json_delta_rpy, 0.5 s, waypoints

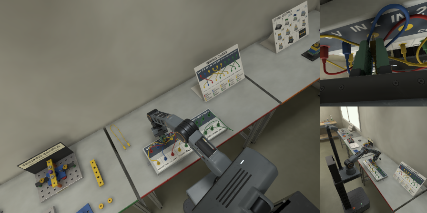R 540 115 76, -55 9 -83, -17 -99 1, 12. Base. Camera -36 319 1287, 55 -22 -81, -54 -83 -13

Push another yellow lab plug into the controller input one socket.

{"arm": {"position": {"x": -0.7, "y": -0.8, "z": -14.5}, "rotation": {"roll": -0.2, "pitch": 0.1, "yaw": 0.0}, "grip": 0.00}}
